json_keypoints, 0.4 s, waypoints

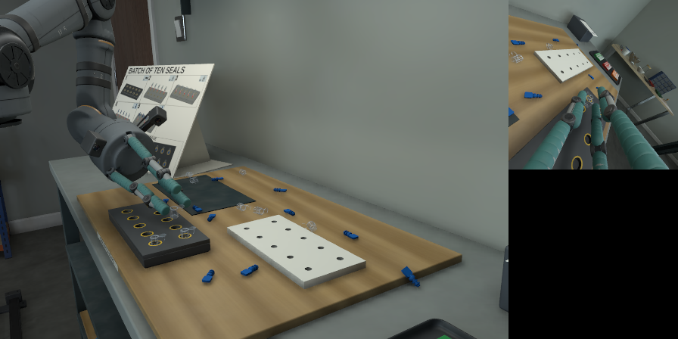R 419 -176 77, 19 -93 -30, 0 -31 95, 27. Base. Camera 223 -794 278, 47 85 -25, 87 -49 -4
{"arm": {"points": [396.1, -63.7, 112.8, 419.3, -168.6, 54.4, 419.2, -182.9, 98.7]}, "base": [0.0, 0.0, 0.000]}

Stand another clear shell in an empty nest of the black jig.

{"arm": {"points": [396.1, -65.0, 103.6, 418.4, -170.5, 46.3, 419.0, -184.0, 88.9]}}
